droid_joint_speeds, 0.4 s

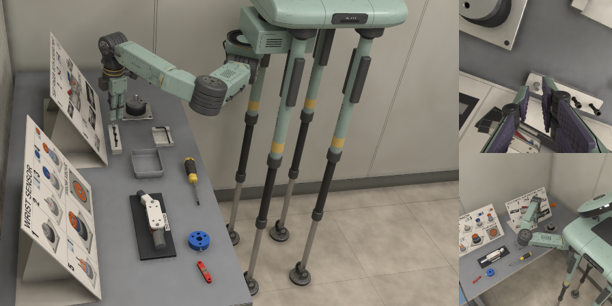R joints -61 100 82 115 77 93 104, 661 19 78, 0 0 -100, -36 93 0, 17. Torso joints 588. Base. Camera 815 1570 1075, -28 -76 -59, -96 27 11

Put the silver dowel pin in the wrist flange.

[-0.02, -0.09, 0.13, 0.07, 0.13, -0.09, -0.02, 0.86, 0.000, 0.000, 0.000, 0.000]
